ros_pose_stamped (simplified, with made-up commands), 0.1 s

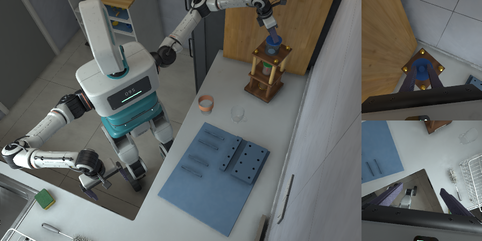R 429 -272 1095, 0 0 -100, 0 -100 0, 128. L 243 759 1166, 16 37 -92, 92 -39 0, 36. Base. Camera 981 -167 2198, -49 23 -84, 55 83 -10
right_pose: {position: {x: 0.4291, y: -0.2720, z: 1.0952}, orientation: {x: -1.000, y: 0.000, z: 0.000, w: 0.000}}
right_gripper: {position: 0.1280}
left_pose: {position: {x: 0.2428, y: 0.7588, z: 1.1659}, orientation: {x: -0.816, y: -0.541, z: -0.171, w: 0.111}}
left_gripper: {position: 0.0357}
base: {forward: 0.0000, left: 0.0000, turn_left: 0.000}

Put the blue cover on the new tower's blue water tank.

left_pose: {position: {x: 0.2396, y: 0.7515, z: 1.1759}, orientation: {x: -0.816, y: -0.541, z: -0.171, w: 0.110}}
left_gripper: {position: 0.0697}
